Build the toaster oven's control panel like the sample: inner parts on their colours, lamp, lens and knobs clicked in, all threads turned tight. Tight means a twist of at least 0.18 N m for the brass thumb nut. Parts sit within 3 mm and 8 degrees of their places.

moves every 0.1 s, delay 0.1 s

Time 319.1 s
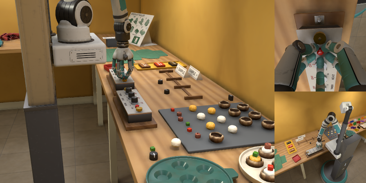C519 R485611640500600500428500570023t500481647i518494646m512516646r489516647l482494646e467453609

Rt500505500i496502500m498496500r503496500l504501500
R500499499499500500500t500506500m497496500
Rt500505500i496501500m497496500r503495500l505502500
Rt500505500i496501500m497496500r503496500l504502500
Rt500505500i496501500m497496500r503496500l504502500
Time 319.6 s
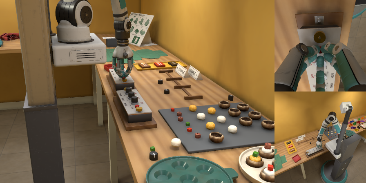C519 R485609640500600500428500570012t500487647i514496646m509512647r492511647l486495647e466452607

Rt500506500i495501500m497496500r503495500l505502500
R499501499t500506500i495502500m497496500r503495500l505501500
R499502499t500506499i494502499m496495499r505493501l506502499
R500504499i492502501m495493501l509502501
R500506499t500506497i491502499m494493499r505493497l509502499
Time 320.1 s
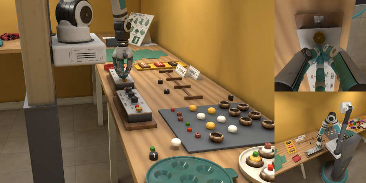C519 R485610640500600500428500570004t500491649i511497649m507509649r494508651l488497649e466452608

R500509498t500510494i488503492m493490492r507489491l512503491
R499511498m492491490
R499512497
R499512497
Ri489503493m493491493
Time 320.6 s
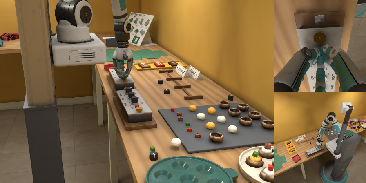C519 R485611640500600500428500570003t500492648i511497648m507509648r496508648l489497648e467453609

Rr506490494
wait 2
R499504497l511503494
R499498497
R499495497
R500491498t500506497i492502496m494493496r505493495l509502495
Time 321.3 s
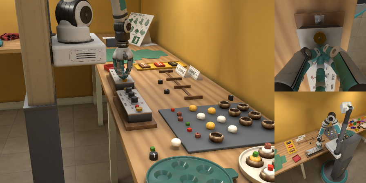C519 R485611640500600500428500570002t500493647i511498648m507509648r495508648l489497648e467453609

R502489499t500501499i496500498m497497498r502497498l505501498
R505490502500499500500t500498500i500499499m500500499r499501499l501500499
R515494508500498500500t500495500i502498499m501502499r497503499l498499499
R525498514500497500500t500493499i505498498m503505498r496505498l496498498
R537500520500496500500t500491499i507497499m504507499r494507499l493497498
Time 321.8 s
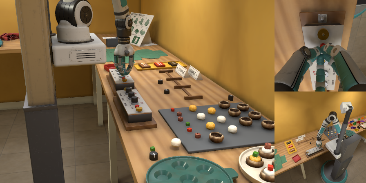C519 R488607641500600500427500569006t500490648i513497648m508511648r494509648l487497648e466451606

R545500524500496500500t500489500i510496500m506509500r493508500l491496499
R548499526501495499500t500489500i511496500m507509500r493509500l489496500
R548500526501495499500t500492500m505506500r495507500
R548505526500496499500i504499500m502503500l496499500
R548511526500496500500
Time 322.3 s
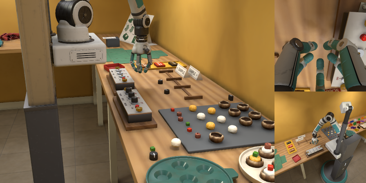C519 R512607655500600500422500562033t500475647i524492646m515521646r486519646l476492646e477459611

R544518525500495500500
R538523521501496499500
R526520514501497499500
R516512508
R506505503
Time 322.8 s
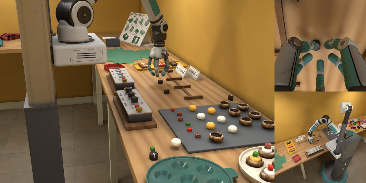C519 R533617667499600500417500556037t500474647i526492646m516522647r484521646l475492646e490474620

R501501500
hold
hold
R499502499
R499506500
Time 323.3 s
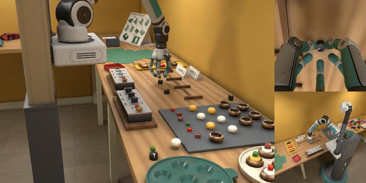C519 R535618669500600500417500556037t500474647i526492646m516522647r484521646l475492646e491476621

R498512500
R499516500t500502500i499500500m499499500r501499500l501500500
R499514499t500501500
R499510499t500505498i494502497m496494497r504495497l506502497
R499504499t500501500i499500500m499499500r500499500l501500500
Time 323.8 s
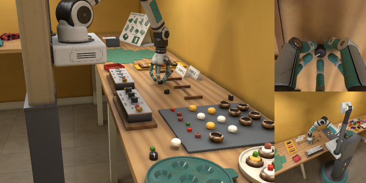C519 R535625669500600500417500556035t500475647i525492646m515521647r485520646l476492646e493481623

R499501499t500504501i497501501m498497501r502498501l503501501
Rt500503501r501499502
Rt500505500i496501500m498496500r502497500l504501500
Rt500506500i495502500m497495500r503496500l505502500
Rt500505500i495502500m497495500r503496500l505502500
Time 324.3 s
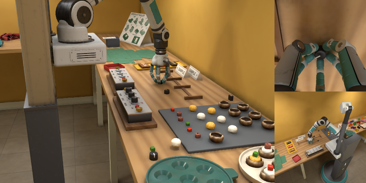C519 R535626669500600500417500556025t500481647i520493647m512517647r488517647l480493647e494482623

Rt500500499i495502500m499500500r500500499l505502500
Rt500505498i496501498m496495497r503496498l504501498
R499496499t500511494i488504493m491488492r508488493l512504493
R498490499t500517491i481506487m486481486r513482487l520506487
R491480501500503500500t500518490i479507486m485479484r514480485l522507485
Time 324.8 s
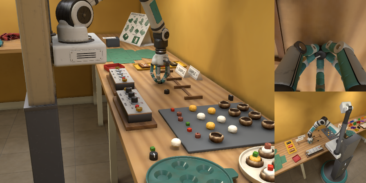C519 R535625669500600500417500556021t500483647i517495646m511516647r489516647l483494647e493481623

R482471503500506500500
R469466506500511500500i480506487m486480485r514481486l521508486
R458465508500515500500
R450470510500517500500
R447477511500518500500
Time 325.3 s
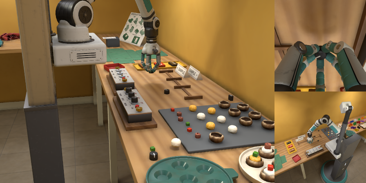C519 R520610672501600500429500571020t500484647i517495646m511515647r489515646l483494646e483469620

R445486511500518500500
R445493512500518501500
R445497512500518501500
R447499511500518501500
R454499509500516500500
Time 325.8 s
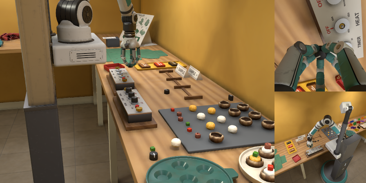C519 R490605679501600500457501590020t500484647i517495646m511515647r489515646l483494646e467461621

R463499507500513500500
R476501504501509501500
R488502501501505501500
R496501499
R499500499
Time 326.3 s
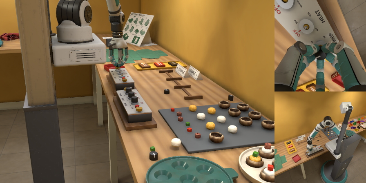C519 R476605682501600500473500596020t500484647i517495646m511515647r489515646l483494646e459460623

hold
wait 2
R500500499500499500500m486479485l520509486
R500502499500498500500
R499502499500498500500
R499502499500498500500
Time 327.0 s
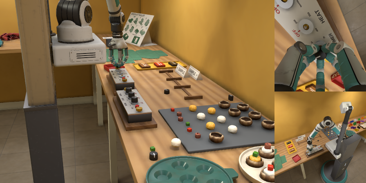C519 R476606682500600500472500596020t500484647i517495646m511515647r489516646l483495646e459461624

R499502499
R500503499
R500503499
R500503499
R500503499
